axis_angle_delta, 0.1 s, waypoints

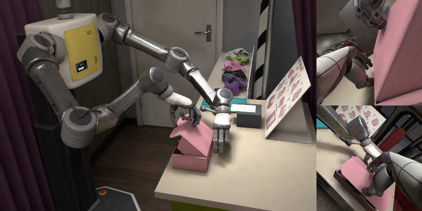R 596 -30 995, 3 2 -100, 93 36 3, 59, tips 12 13 134, 26 89 136, 7 89 135, -11 43 72. L 734 -17 895, 11 -41 -91, -22 88 -43, 36, tips 14 -25 134, 26 -77 135, 7 -77 135, -11 -43 72. Base. Camera 995 -1056 1581, -41 81 -41, 91 42 -7

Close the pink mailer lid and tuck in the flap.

right position: 0.0 0.1 -0.1; rotation: -0.16 -0.60 0.78 0.7; gripper: 6.0; thumb: 0.0 0.0 0.0; index: 0.0 0.0 -0.1; middle: 0.0 0.0 0.0; ring: 0.0 0.0 0.0
left position: -1.2 -0.3 -0.1; rotation: 0.39 -0.11 0.92 0.4; gripper: 3.5; thumb: 0.0 0.0 0.0; index: 0.0 0.0 0.0; middle: 0.0 0.0 0.0; ring: 0.0 0.0 0.0
base: 0.0 0.0 0.0
